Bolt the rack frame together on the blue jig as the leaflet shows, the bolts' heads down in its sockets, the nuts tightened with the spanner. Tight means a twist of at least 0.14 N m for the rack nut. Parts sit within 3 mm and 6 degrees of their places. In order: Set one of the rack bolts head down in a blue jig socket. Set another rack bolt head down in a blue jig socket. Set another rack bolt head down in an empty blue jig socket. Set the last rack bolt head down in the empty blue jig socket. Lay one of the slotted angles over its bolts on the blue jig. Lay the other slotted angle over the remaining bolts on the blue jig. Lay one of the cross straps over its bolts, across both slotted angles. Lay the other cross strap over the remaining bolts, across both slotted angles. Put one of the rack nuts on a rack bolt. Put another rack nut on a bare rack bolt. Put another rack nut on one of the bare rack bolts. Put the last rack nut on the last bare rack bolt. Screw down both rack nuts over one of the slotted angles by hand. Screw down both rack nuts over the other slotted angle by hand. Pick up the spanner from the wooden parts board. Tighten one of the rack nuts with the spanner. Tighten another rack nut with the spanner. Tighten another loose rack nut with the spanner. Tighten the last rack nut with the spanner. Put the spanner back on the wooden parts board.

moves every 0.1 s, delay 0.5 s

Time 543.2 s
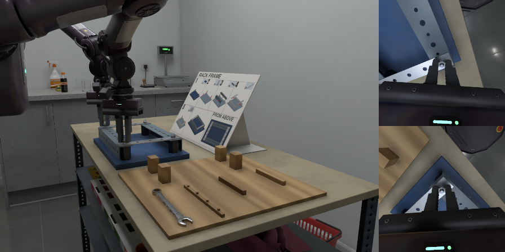C511 R454556480500600500403500524013e478460415 L423556543500600500400500505013e365441559

R500499498500487500500 L500499499500487500500
R500499498500464500500 L499499499500464500500
R499499499500449500500e495487503 L499500499500448500500
R499500499500444500500 L499499499500444500500
R499500499500443500500 L499499499500444500500
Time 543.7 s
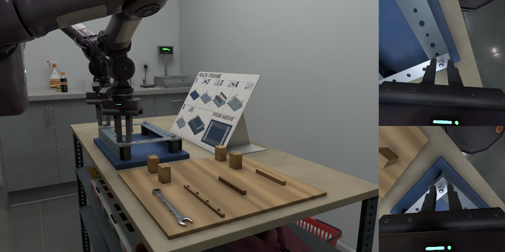C511 R454556480500600500403500524021e478461415 L423556543500600500400500505021e365441559

R500499498500443500500e493486504 L500499498500443500500e499512507
R500499498500444500500 L500499499500443500500
R499499499501444500500e492486504 L499499499500444500500
R499499499501443500500 L499499499500444500500
R500499498500443500500 L500499499501443500500
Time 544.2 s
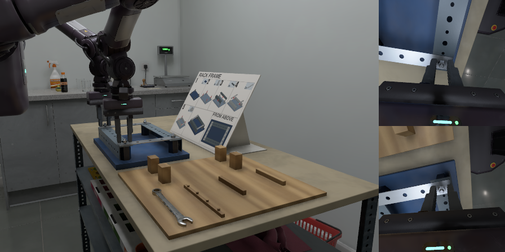C511 R454556480500600499415500447021e475455416 L423556543500600500427500432021e363445562

R500500498500444500500e490486506 L500499499501444500500
R500500499500444500500 L500499498500444500500
R499499499500444500500 L499500498500443500500e500510504
R499499499500444500500 L499500499500443500500
R500499499500443500500e487486506 L499499499500444500500
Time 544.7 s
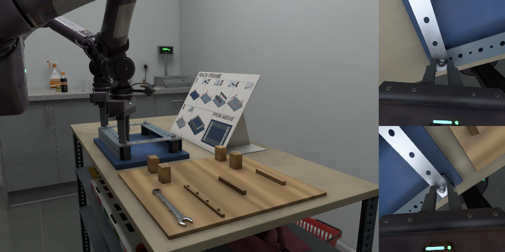C511 R454556480500600500508500400021e471447418 L423556543500600499527499404021e361450564

R500499499501443500500 L500499499500444500500
R499499498501444501500 L500499498500444500500
R499500498500444500500e485487508 L499499498500443500500e504496499
R500500499500444500500 L499499499500443500500
R499499499500444500500e493496505 L499499499500444500500
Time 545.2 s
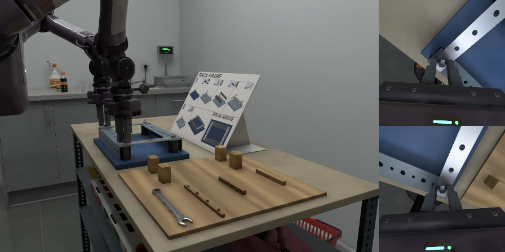C511 R454556480500600500592500461021e464438422 L423556543500600500598500480021e360455566

R499499499500444500500e500501501 L500499499500444501500
R500499498500443500500e500501501 L500499499500443501500e505496499
R501499498500443500500e501501501 L500499498500443500500
R500500498500444500500 L499499498501444500500
R499500499500457500497 L499500499500457500497
